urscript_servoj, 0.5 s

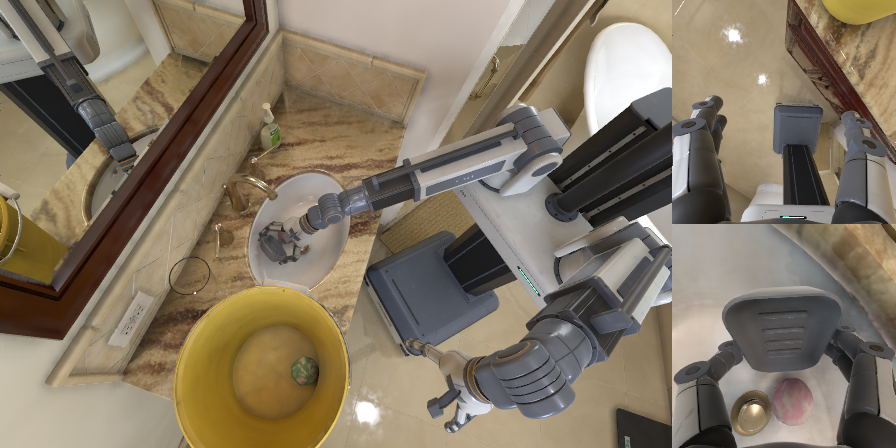R joints 12 71 93 7 -25 50, 696 -300 829, 70 -10 -70, 24 -90 37, 76, tips 0 -47 145, 12 44 146, -12 47 147. L joints 1 111 79 0 -104 90, 548 173 1109, 13 0 -99, 0 -100 0, 126, tips 0 75 145, 12 -74 147, -12 -74 147. Torso joints 661. Camera 746 45 1736, -26 -34 -90, -89 45 9
servoj([0.2161, 1.2347, 0.093, 0.1140, -0.4446, 0.8676]) # right
rq_move(102) # right
set_thumb([0.000, -0.047, 0.145]) # right
set_index([0.012, 0.044, 0.146]) # right
set_middle([-0.012, 0.047, 0.147]) # right
servoj([0.0093, 1.9422, 0.079, 0.0049, -1.8114, 1.5645]) # left
rq_move(0) # left
set_thumb([0.000, 0.075, 0.145]) # left
set_index([0.012, -0.074, 0.147]) # left
set_middle([-0.012, -0.074, 0.147]) # left
set_torso([0.661])

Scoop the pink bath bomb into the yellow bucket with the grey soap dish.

servoj([0.3153, 1.2774, 0.117, 0.2724, -0.7664, 0.7319]) # right
rq_move(132) # right
set_thumb([0.000, -0.021, 0.143]) # right
set_index([0.012, 0.020, 0.143]) # right
set_middle([-0.012, 0.023, 0.144]) # right
